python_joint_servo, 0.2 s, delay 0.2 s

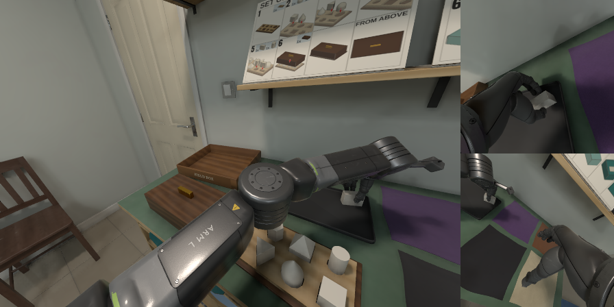R joints 140 65 -82 105 -86 101 -139, 441 -320 284, 0 0 -100, 100 0 0, 96, tips 15 -12 123, 21 106 124, 4 106 125, -13 107 122, -28 104 102. L joints 108 -10 -97 34 67 -76 67, 712 -34 45, 0 0 -100, -95 -33 -1, 37, tips 15 -22 124, 23 -72 125, 6 -74 125, -10 -40 66, -21 -39 59. Torso joints 176. Base. Head 34 17. Camera 163 50 429, 72 54 -43, 56 -82 -10
right.servo_j([2.450, 1.130, -1.426, 1.830, -1.495, 1.756, -2.433])
right.gripper.move(0.096)
right.move_thumb(0.015, -0.012, 0.123)
right.move_index(0.021, 0.106, 0.124)
right.move_middle(0.004, 0.106, 0.125)
right.move_ring(-0.013, 0.107, 0.122)
right.move_little(-0.028, 0.104, 0.102)
left.servo_j([1.883, -0.181, -1.694, 0.597, 1.176, -1.319, 1.172])
left.gripper.move(0.037)
left.move_thumb(0.015, -0.022, 0.124)
left.move_index(0.023, -0.072, 0.125)
left.move_middle(0.006, -0.074, 0.125)
left.move_ring(-0.010, -0.040, 0.066)
left.move_little(-0.021, -0.039, 0.059)
torso.move(0.176)
base.move(0.000, 0.000, 0.000)
head.move(0.602, 0.300)

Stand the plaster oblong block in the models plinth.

left.servo_j([1.880, -0.179, -1.695, 0.598, 1.174, -1.316, 1.173])
left.move_thumb(0.015, -0.021, 0.124)
left.move_index(0.024, -0.073, 0.125)
left.move_middle(0.006, -0.073, 0.125)
left.move_ring(-0.010, -0.040, 0.067)
left.move_little(-0.021, -0.039, 0.060)
base.move(0.000, 0.000, 0.001)
